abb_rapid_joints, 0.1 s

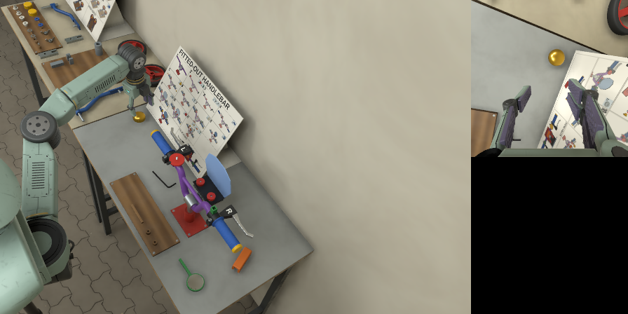R joints -75 107 91 60 77 91 -94, 710 462 134, 11 6 -99, 94 32 13, 66. Torso joints 599. Base. Camera 256 -554 1263, 44 45 -78, 82 -56 14
MoveAbsJ [-75.4,106.7,90.6,59.8,76.7,90.6,-93.9], vmax, fine, tool0;
g_MoveTo 66.1;
Set_torso [598.5];
Set_base [0.0,0.0,0.0];

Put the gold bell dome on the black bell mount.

MoveAbsJ [-71.1,103.9,94.3,50.2,77.6,89.2,-109.4], vmax, fine, tool0;
